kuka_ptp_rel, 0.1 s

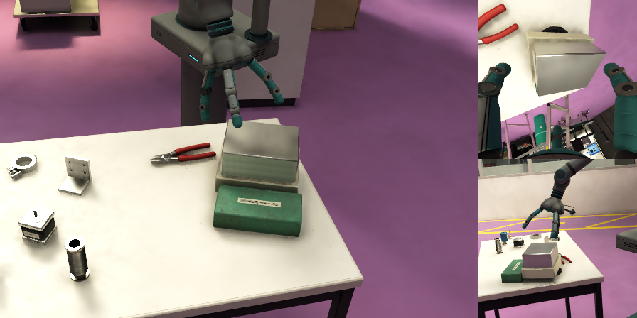R joints -62 3 22 95 21 35 -61, 313 542 202, 2 48 -88, -32 83 45, 184, tips 0 -106 179, 91 53 179, -91 53 179. Camera 1053 1355 935, -53 -57 -62, -77 64 7

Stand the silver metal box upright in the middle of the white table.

PTP_REL {A1 2.21, A2 3.78, A3 -0.28, A4 -4.21, A5 2.75, A6 5.36, A7 -7.82}
